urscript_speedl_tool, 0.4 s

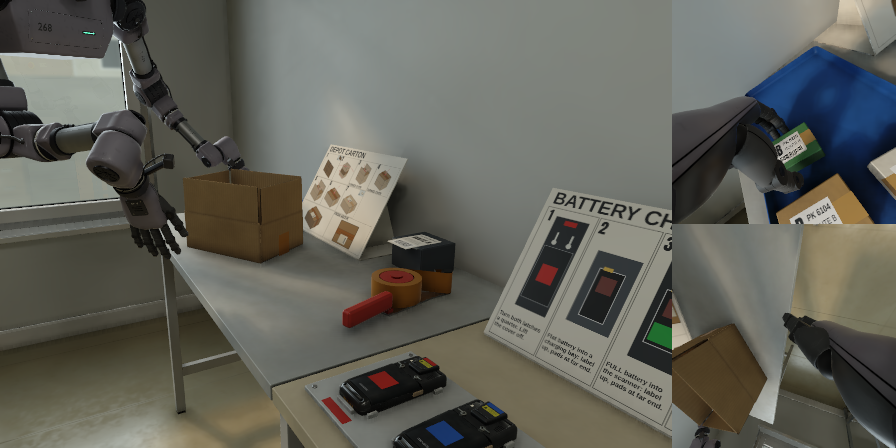R -364 242 1023, 2 14 99, 9 99 -14, 30, tips 56 104 74, 30 143 97, 5 154 102, -20 144 97, -44 122 85. L -313 400 1756, -6 99 -14, -93 -10 -36, 60, tips 15 -9 125, 24 -84 126, 5 -84 126, -11 -40 66, -27 -38 59. Base. Camera 434, 0 26 96, 100 -1 0

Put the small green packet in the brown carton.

speedl(in_tool([0.000, 0.000, 0.000, 0.00, 0.00, 0.00]), a=5) # right
rq_move(177) # right
set_thumb([0.000, 0.000, 0.000]) # right
set_index([0.000, 0.000, 0.000]) # right
set_middle([0.000, 0.000, 0.000]) # right
set_ring([0.000, 0.000, 0.000]) # right
set_little([0.000, 0.000, 0.000]) # right
speedl(in_tool([0.000, 0.000, 0.000, 0.00, 0.00, 0.00]), a=5) # left
rq_move(127) # left
set_thumb([0.000, -0.014, 0.000]) # left
set_index([-0.001, 0.018, 0.000]) # left
set_middle([0.000, 0.018, 0.000]) # left
set_ring([0.000, 0.000, 0.000]) # left
set_little([0.000, 0.000, 0.000]) # left
set_base([0.000, 0.000, 0.000])
